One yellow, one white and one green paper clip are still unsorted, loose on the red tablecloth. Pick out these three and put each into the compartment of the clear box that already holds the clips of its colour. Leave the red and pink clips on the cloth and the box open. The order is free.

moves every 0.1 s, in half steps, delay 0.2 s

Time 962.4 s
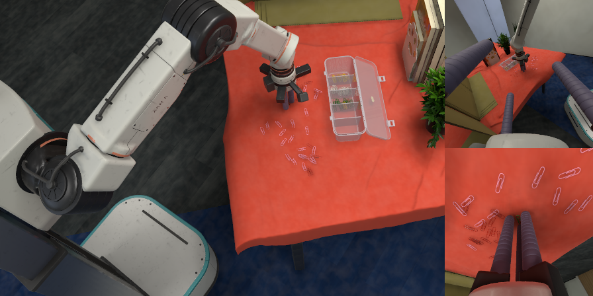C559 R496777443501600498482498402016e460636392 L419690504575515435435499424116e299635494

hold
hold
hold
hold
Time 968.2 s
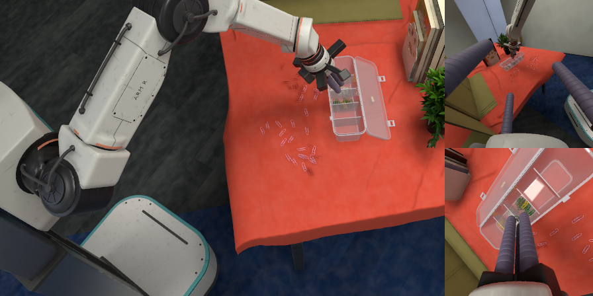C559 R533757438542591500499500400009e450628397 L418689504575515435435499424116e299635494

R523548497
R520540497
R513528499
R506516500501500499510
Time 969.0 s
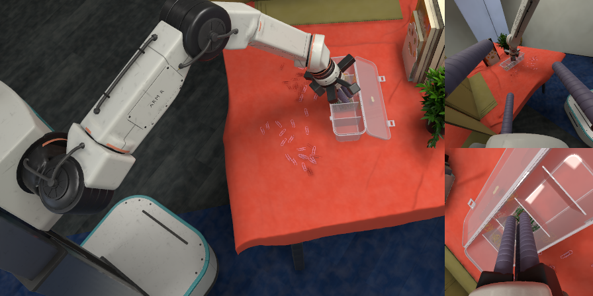C559 R540772438542591499499500400011e457642399 L419690504575515435435499424116e299635494

hold
hold
hold
R490476499
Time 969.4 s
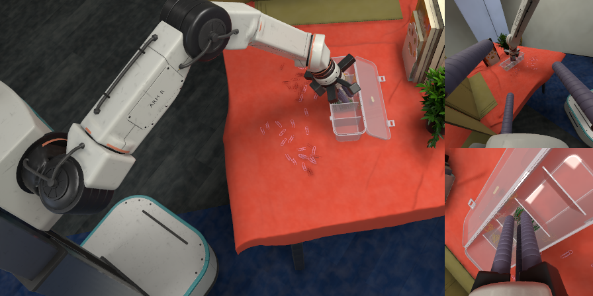C559 R540772438542591499499500400016e457642399 L418690504575515435435499424116e299635494

R477452500
R466430500501500499500
R459420496504498499500
R451418490511496500500
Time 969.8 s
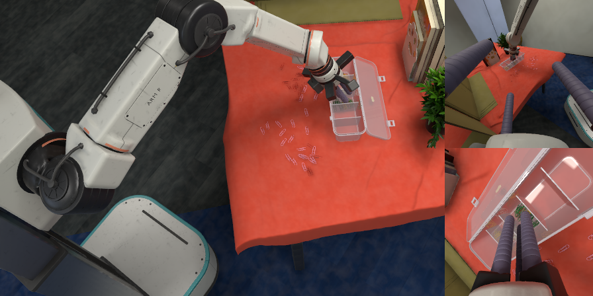C559 R538767438542591499499500400016e455637398 L419690504575515435435499424116e299635494

R443424483520496500540
R436436473525496500540
R434446464528494500540
R432456460528492500540
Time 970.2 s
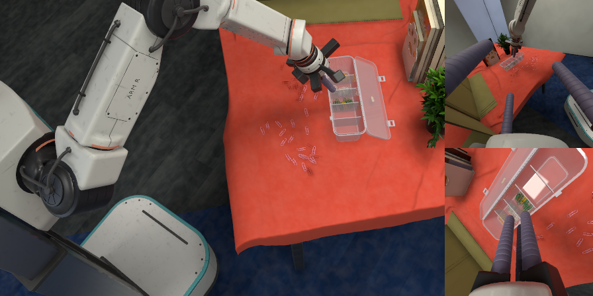C559 R529751437543590506501507400016e446618393 L418690504575515435435499424116e299635494

R434462459525494500540
R444470463518496499540
R458478472511496500540
R476490484507498501521
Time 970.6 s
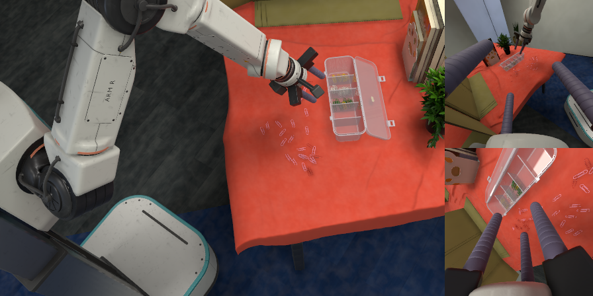C559 R512739428543585529506529405069e438602381 L418690504575515435435499424116e299635494

R493496493
hold
hold
hold
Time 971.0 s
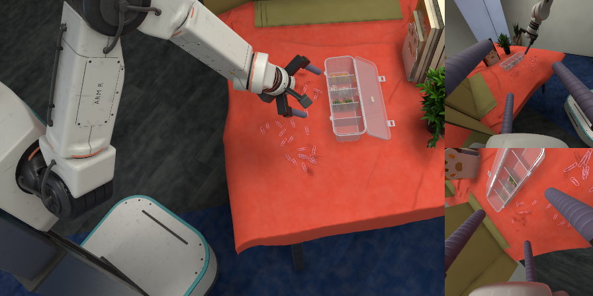C559 R506736424543583535507535407116e435598377 L418690504575515435435499424116e299635494

hold
hold
hold
hold
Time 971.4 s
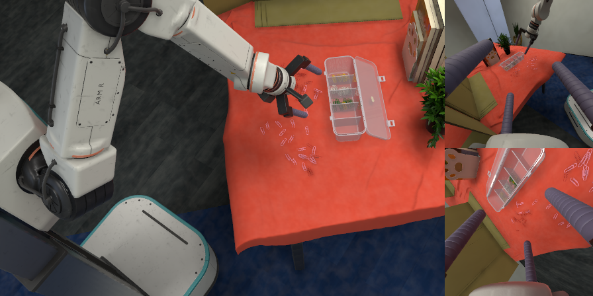C559 R506736424543583535507535407116e436598377 L418690504575515435435499424116e299635494

hold
hold
hold
hold
